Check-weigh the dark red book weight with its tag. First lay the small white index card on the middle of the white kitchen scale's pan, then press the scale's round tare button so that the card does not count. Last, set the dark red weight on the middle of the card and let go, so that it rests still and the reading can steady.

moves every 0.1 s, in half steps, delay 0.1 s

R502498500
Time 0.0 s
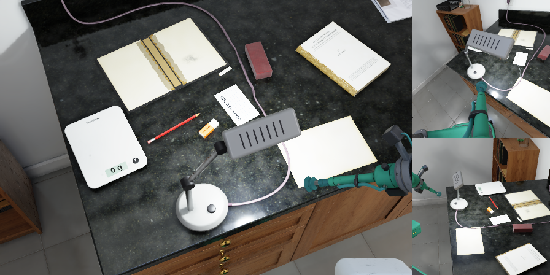C560 R554734354433570525540506591040e587654244

R502494500
R500480500e500482500
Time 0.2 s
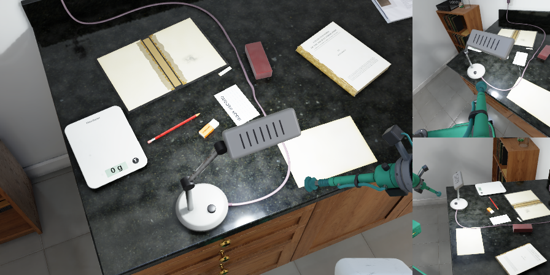C560 R554734353433570525540506591040e587654244

R500464502e500464502
R502458502e500456502
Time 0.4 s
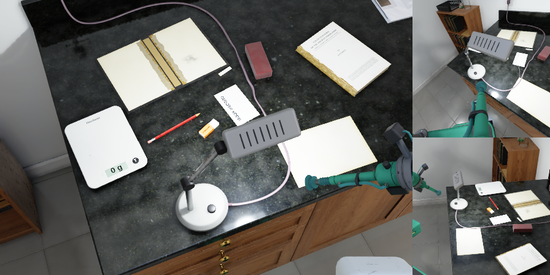C560 R554730354433570525540506591040e587650244

R502464500e500462502
R500478500e500476500
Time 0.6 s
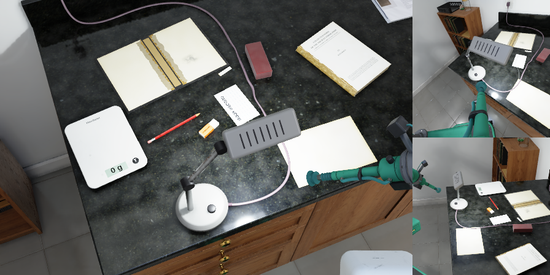C560 R554725354433570525540506591040e587646244

hold
hold
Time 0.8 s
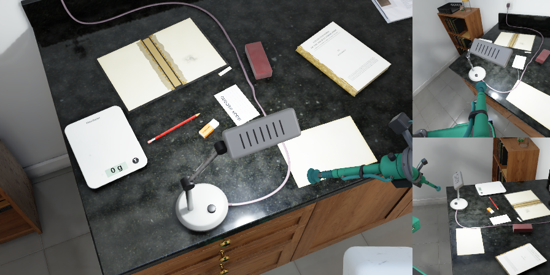C560 R554725354433570525540506591040e587644244

hold
hold
R506510517499504494500
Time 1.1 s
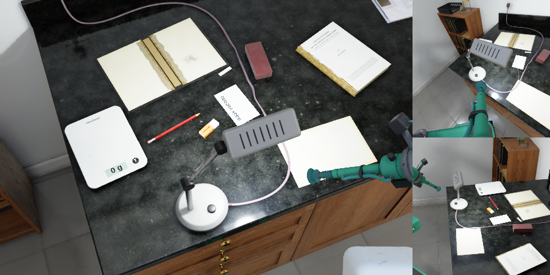C560 R554725354433570525540506591040e587645244

R510524539499508486500
R515536556499510476500
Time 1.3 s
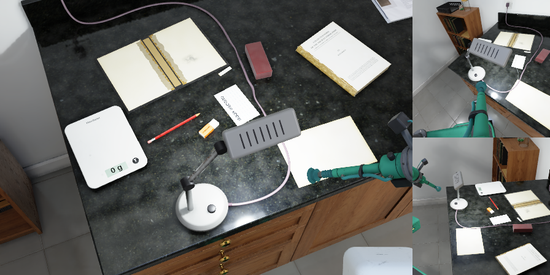C560 R555727356436573525542505591040e589644247

R521542565498510470500
R523540573497510466500
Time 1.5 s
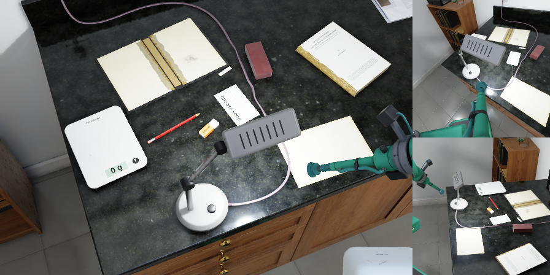C560 R556731363445579527545501589040e591643252

R524540577499508464500
R521542583501504465500
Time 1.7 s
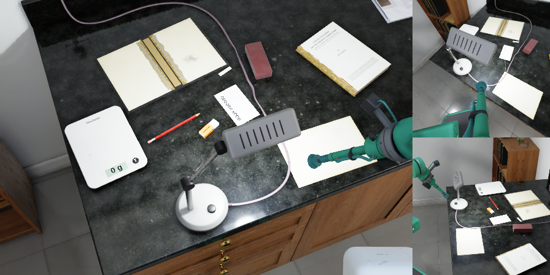C560 R558735369454584527548498588040e592642256

R516546589503500467500
R506548593506496470500
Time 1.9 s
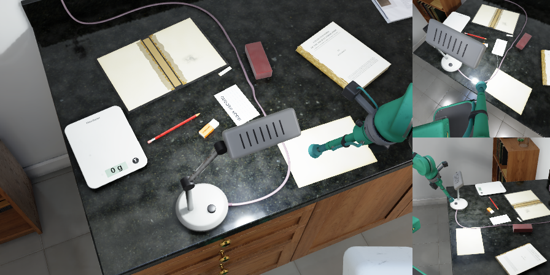C560 R561739378466590527548492587040e592641266

R499548594507492476500
R488548592511488482500
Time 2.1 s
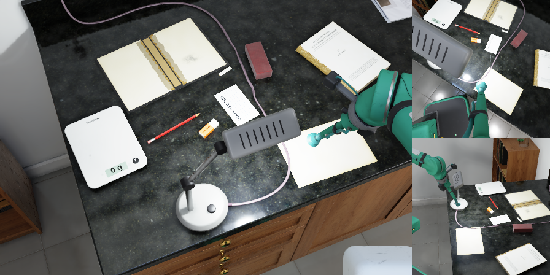C560 R561746391478594528544484588040e590642283

R478548592512484489500
R467546588511480496500
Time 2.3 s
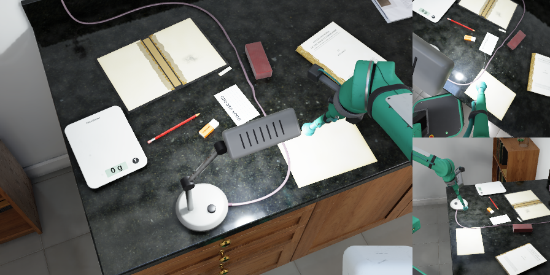C560 R559752401482594530538479590040e588644293

R460548584512478500500
R450548577511474502500
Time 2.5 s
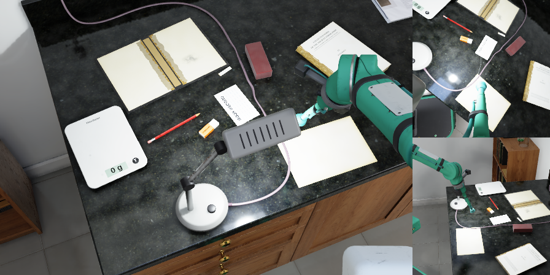C560 R555757411481593531530475592040e586648303

R446548574507472505500
R443548571503470505500
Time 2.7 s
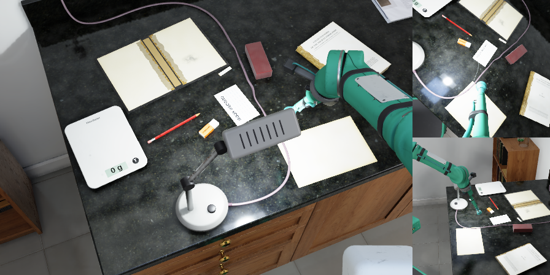C560 R550763420478592531521473594040e583652313

R442550565499470506500
R441550559499470506500
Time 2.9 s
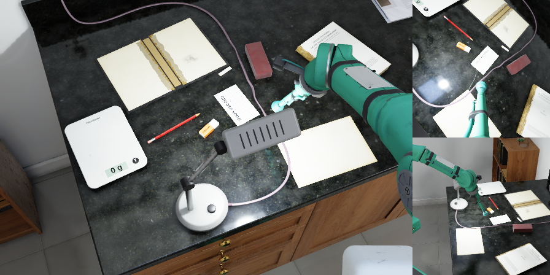C560 R543769428473592528510474596040e581659324

R443550552499470506500
R459540539501476504500
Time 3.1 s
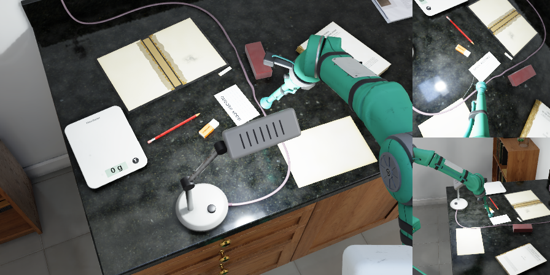C560 R537775434468592524500475597040e579666333

R476528523500486502500
R489510508502494502500
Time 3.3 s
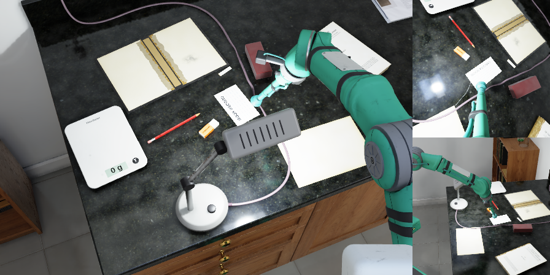C560 R532779439466592520492476597040e577670338

R496500501502498502500
hold
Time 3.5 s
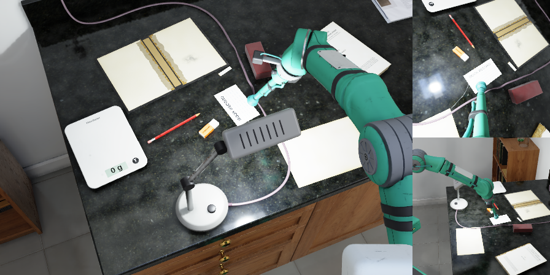C560 R531781439465592520490475596040e577671338

hold
hold
hold
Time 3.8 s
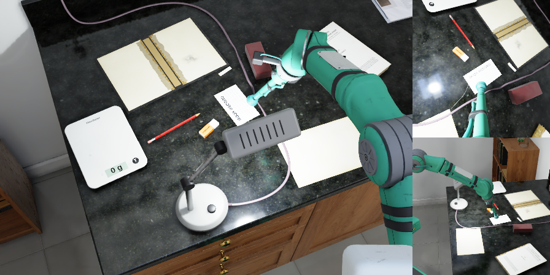C560 R531780439465591520490475596040e577671338

R504496497
R504494497
R504494497
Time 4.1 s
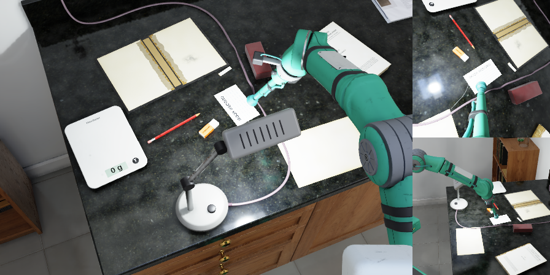C560 R532780439465591520491475596040e577670338

hold
hold
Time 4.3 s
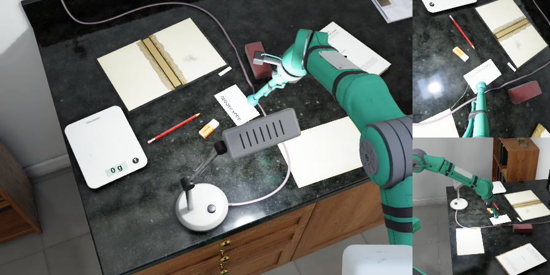C560 R532780439465591520491475596040e577670338

R494514501500500500460
R486532503
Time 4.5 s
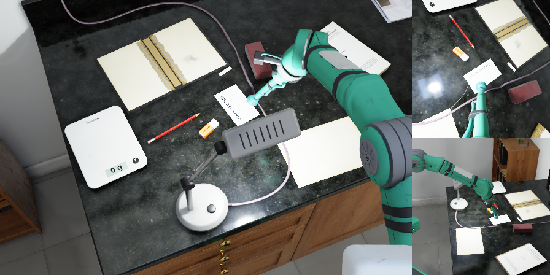C560 R531781439465591520491475596040e577671338

R485540505
R487532507
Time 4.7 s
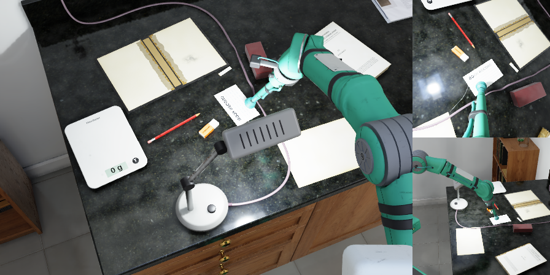C560 R529786440465592520490475596000e576673340

R489528504
R491522504
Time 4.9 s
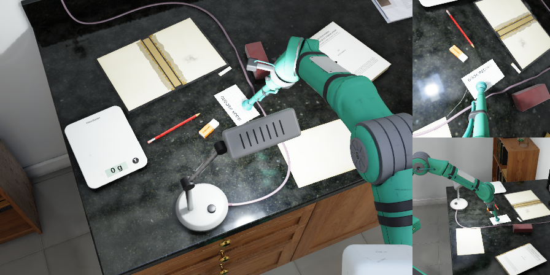C560 R528789441465592520490475596000e575676342

R493516504
R493512504
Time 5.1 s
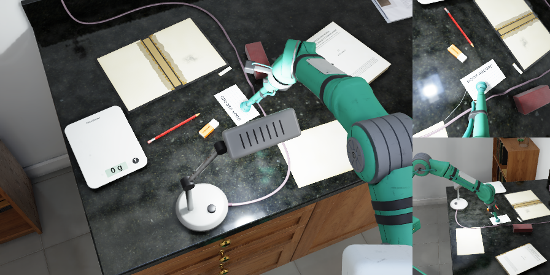C560 R527792442465592520490475596000e574677343

R493510504
R493510504
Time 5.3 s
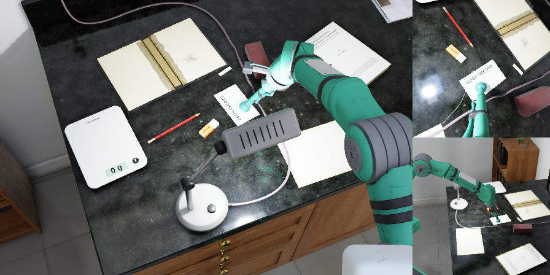C560 R526793442465591520491475596000e574678344

R496506501
hold
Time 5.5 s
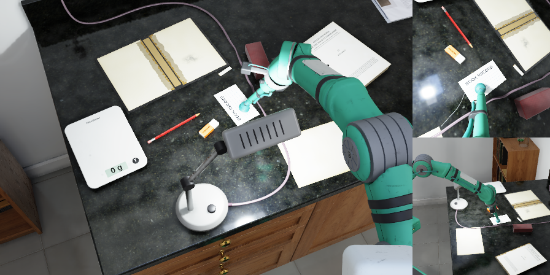C560 R525793443465592520491475596000e573679344

hold
R502498498
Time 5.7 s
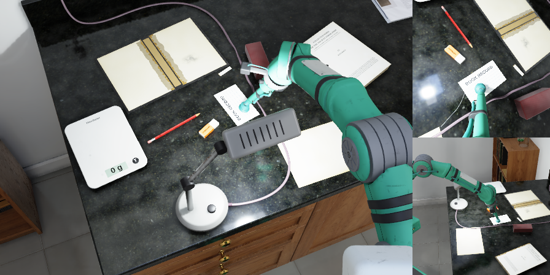C560 R525794443466592520490475596000e573679344

R502484498
R502466498
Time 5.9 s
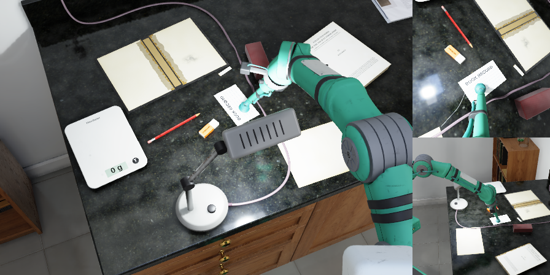C560 R525793442466592520490475596000e573679344

R500446500
R502442500
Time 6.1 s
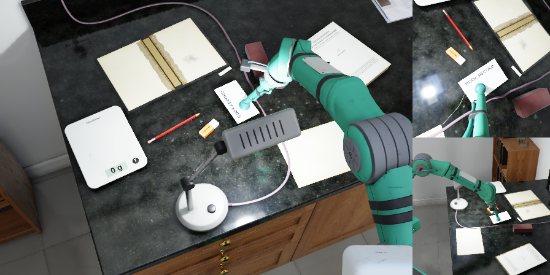C560 R525787442465591521491475596000e574676342

R502452500
R502466500
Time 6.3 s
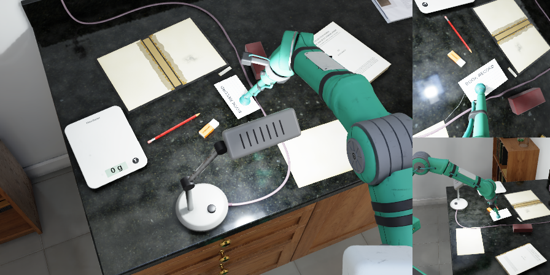C560 R525782443465591521491475596000e574674341

R500484498
hold
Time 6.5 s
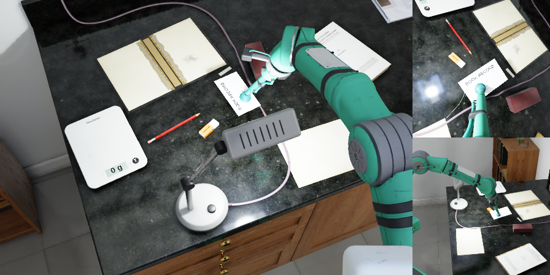C560 R525780442465592520491475596000e574674340

hold
R502498500
hold
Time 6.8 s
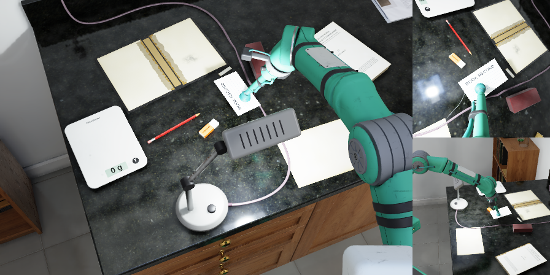C560 R525780442465592520490475596000e574674340

hold
hold
R500498500
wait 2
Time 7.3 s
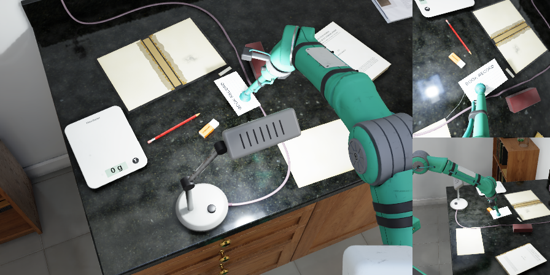C560 R525780443465592520491475596000e574674341

hold
R482488491
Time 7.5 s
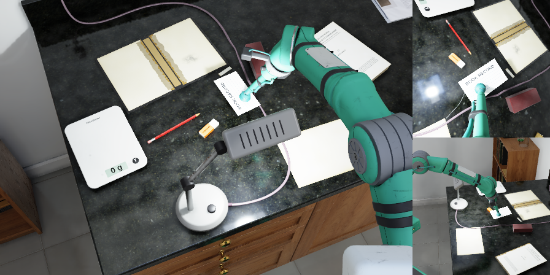C560 R525780443465592520490475596000e574674341

R458478484502500500500
R431470473505502497500
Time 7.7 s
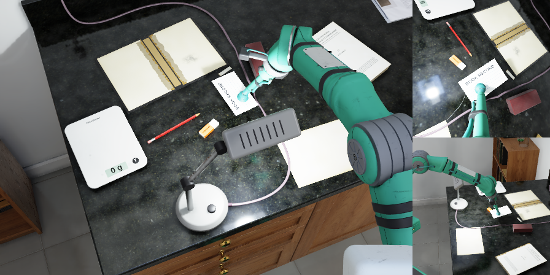C560 R521778441465591521491475596000e572673339

R413470465507504496500
R404472460509504496500
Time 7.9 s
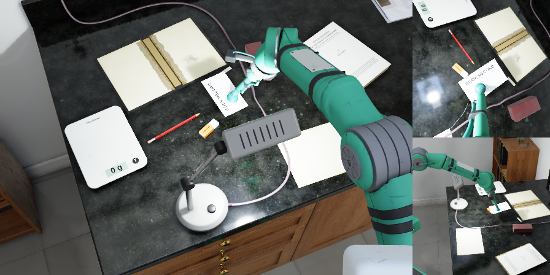C560 R511775437467591524491472596000e568670335

R402478459510504498500
R402484459511504502500
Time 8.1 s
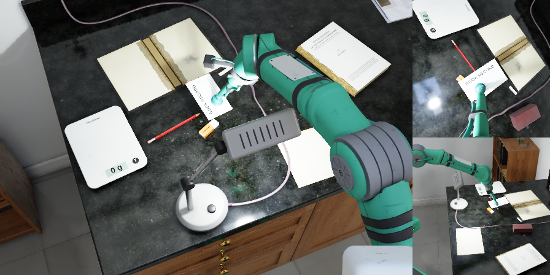C560 R500773433469591528493469595000e563668331

R400490459509504502500
R400494461505502503500
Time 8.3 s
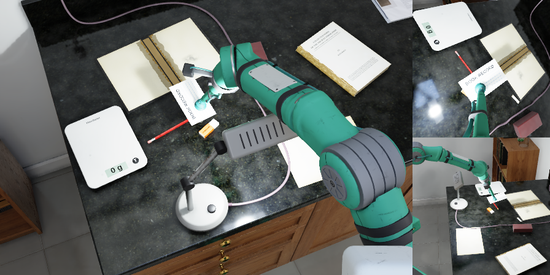C560 R489772429469590531494465594000e558668328

R400498461501502506500
R400502461497502505500
